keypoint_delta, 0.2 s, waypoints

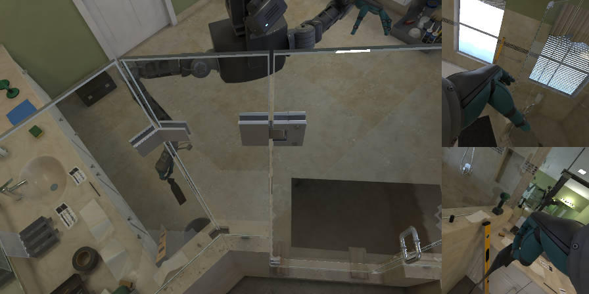R -447 1362 591, -14 93 -33, -53 -35 -77, 0, tips 18 41 108, 19 52 108, 7 45 63, -10 43 55. L 455 931 973, -17 56 -81, -94 16 30, 96, tips 15 12 123, 21 -106 124, 4 -106 125, -13 -107 122. Base. Camera 2668, -12 87 47, 99 14 0

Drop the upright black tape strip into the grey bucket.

R500502500t504523482i506478482m500500500r500500500 L500502500
